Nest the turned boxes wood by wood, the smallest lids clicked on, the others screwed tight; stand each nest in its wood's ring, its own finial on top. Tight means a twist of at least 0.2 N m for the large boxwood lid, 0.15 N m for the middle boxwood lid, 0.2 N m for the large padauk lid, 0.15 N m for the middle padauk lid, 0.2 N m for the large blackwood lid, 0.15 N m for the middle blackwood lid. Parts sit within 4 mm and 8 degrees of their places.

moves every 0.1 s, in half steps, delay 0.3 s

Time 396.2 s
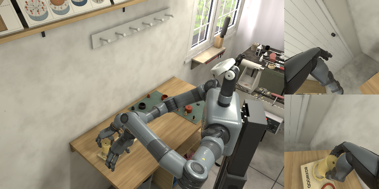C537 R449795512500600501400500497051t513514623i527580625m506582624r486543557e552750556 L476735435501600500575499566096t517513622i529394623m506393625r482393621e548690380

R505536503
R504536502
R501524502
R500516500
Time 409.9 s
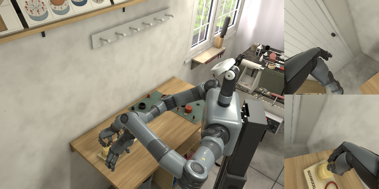C537 R450790507501600500401501510006t517535623i524556625m506559625r486542557e549745555 L476735435501600500575499566096t517513622i529394623m506393625r482393621e548690380

R499502511
hold
hold
R502500499
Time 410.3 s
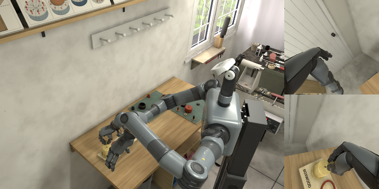C537 R449790513501600500401501512006t517535623i524556625m506559625r486542557e550746558 L476735436501600500575499566096t517513622i529394623m506393625r482393621e548690380

hold
R501502502499500498500
R497510500498500481500
R493518498497500464500
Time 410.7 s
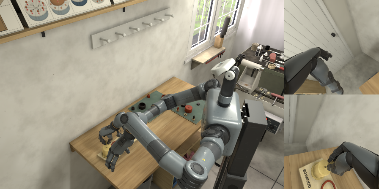C537 R449790512501600501401501511006t517535623i524556625m506559625r486542557e550746558 L476735435501600500575499566096t517513622i529394623m506393625r482393621e548690380

R491522495497500461500
R490520498498500468500
R497512500499500483500
R501506502499500496500
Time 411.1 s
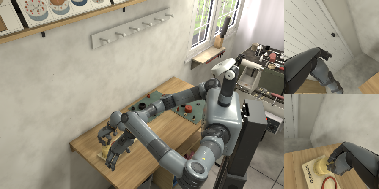C537 R449793513518598498402518512006t517535623i524556625m506559625r486542557e546741552 L476735436501600500575499566096t517513622i529394623m506393625r482393621e548690380

R500506503
R497508503
R494508502e498490494
R494508502501500502500t501515495m500492496e497494505
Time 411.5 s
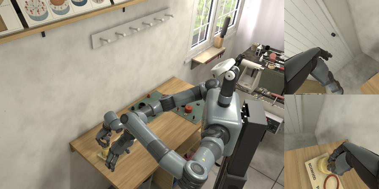C537 R448795512529596497405529511005t517535623i524556625m506559625r486542557e543734540 L476735435501600500575499566096t517513622i529394623m506393625r482393621e548690380

R500508503502500512500
R507504502502500522500
R511502504502502527500
R513504503502502534500
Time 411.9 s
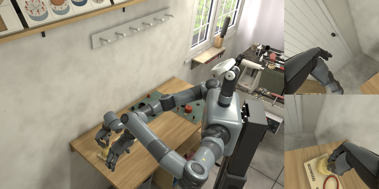C537 R447796512526597498404526511005t517535623i524556624m506558624r486542557e543734542 L476735435501600500575499566096t517513622i529394623m506393625r482393621e548690380

R513504500502500534500
R510502497502500522500
hold
hold
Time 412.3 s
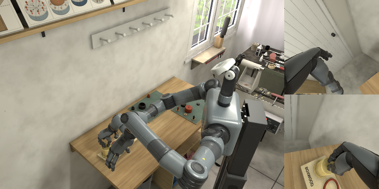C537 R449797512503600500401503512005t517535623i524556624m506559624r486542557e549744558 L476735435501600500575499566096t517513622i529394623m506393625r482393621e548690380

R501502502i500494498
R501504502t500507498i500497499m500496498
R500506500t500499500i500500499m500501500
Ri500501500
